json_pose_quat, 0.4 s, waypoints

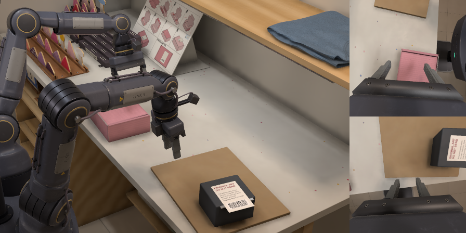R 438 -224 146, 17 0 -98, -5 -100 -1, 44. L 514 151 147, 0 -42 -91, -100 -1 0, 90. Base. Camera -264 -1315 1043, 47 72 -52, 85 -53 2
{"right": {"position": [0.438, -0.224, 0.146], "rotation": [0.001, -0.996, 0.027, -0.087], "gripper": 0.044}, "left": {"position": [0.514, 0.151, 0.147], "rotation": [0.153, 0.693, -0.687, 0.153], "gripper": 0.090}, "base": [0.000, 0.000, 0.000]}

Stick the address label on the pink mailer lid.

{"right": {"position": [0.438, -0.222, 0.146], "rotation": [0.000, -0.996, 0.026, -0.087]}, "left": {"position": [0.514, 0.153, 0.147], "rotation": [0.153, 0.693, -0.687, 0.154]}, "base": [0.004, -0.029, 0.010]}
